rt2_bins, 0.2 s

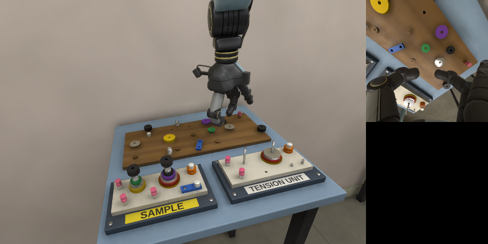R 611 -256 74, 0 -2 -100, 15 -99 2, 33, tips 0 -29 158, 30 123 158, 0 27 160, -30 124 157. Base. Camera 307 201 382, 64 -59 -50, -71 -70 -8

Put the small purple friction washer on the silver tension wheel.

0 163 121 122 129 127 119 199 128 128 128 128 128 128 128 128 128 128 128 128 128 128 128
